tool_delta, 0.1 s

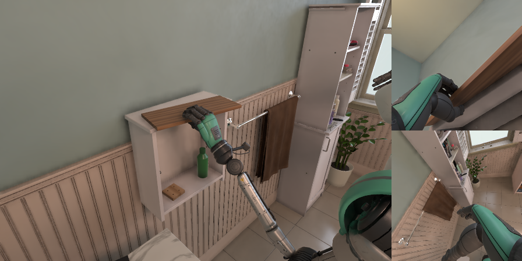R 718 273 940, -77 57 30, 58 41 70, 96, tips 15 -12 123, 21 106 124, 4 106 125, -13 107 122, -28 104 102. L -20 325 745, -73 0 69, -1 100 0, 23, tips 15 -28 125, 21 -66 125, 4 -66 125, -13 -66 122, -28 -68 109. Camera 704, -1 45 89, 100 2 0

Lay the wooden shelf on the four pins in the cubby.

R500500500500500500500 L500500506500500500501t500500500i500500500m500500500r500500500l500500500
